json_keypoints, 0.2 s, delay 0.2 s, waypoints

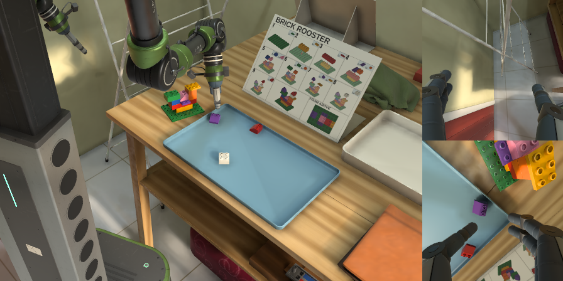R 468 -277 92, 23 -2 -97, 88 44 20, 49, tips 0 -34 145, 12 33 146, -12 33 146. L 487 281 193, 66 10 -74, -42 -78 -47, 126, tips 0 75 145, 12 -74 147, -12 -74 147. Base. Camera -657 -661 951, 71 25 -66, 36 -93 4
{"right": {"points": [440.5, -274.5, 209.2, 438.0, -292.2, 85.5, 498.8, -262.0, 99.4], "thumb": [0.0, -33.6, 145.1], "index": [11.5, 33.0, 146.4], "middle": [-11.5, 32.7, 146.4]}, "left": {"points": [408.2, 269.6, 282.7, 456.9, 224.4, 158.9, 518.1, 337.8, 227.8], "thumb": [0.0, 75.2, 145.4], "index": [11.5, -74.1, 146.5], "middle": [-11.5, -74.1, 146.5]}, "base": [0.0, 0.0, 0.000]}

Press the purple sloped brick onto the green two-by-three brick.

{"right": {"points": [447.8, -292.7, 200.8, 446.7, -325.2, 80.2, 481.5, -265.5, 83.7], "thumb": [0.0, -33.8, 145.1], "index": [11.5, 33.4, 146.4], "middle": [-11.5, 32.1, 146.4]}, "left": {"points": [409.2, 269.9, 283.4, 456.3, 224.6, 159.0, 519.0, 337.3, 227.5]}, "base": [0.9, 0.3, 0.000]}
